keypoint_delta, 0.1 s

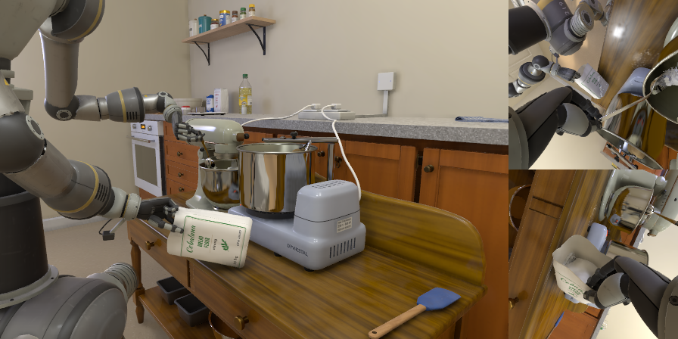R -181 297 798, 85 42 -32, 35 -1 93, 0, tips 13 33 104, 20 43 105, 5 44 105, -9 36 46, -18 35 43. L -180 97 1115, 95 26 -17, 29 -58 76, 0, tips 12 -34 104, 20 -43 106, 5 -44 105, -9 -36 47, -18 -36 43. Camera 408, 0 18 98, 100 1 0

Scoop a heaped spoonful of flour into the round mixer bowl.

R501500500499501499499501499t505516493i498493497m500493497r500500501l500500500 L508492522496507492495502489t502481492i496515492m500505498r500501500l500500500
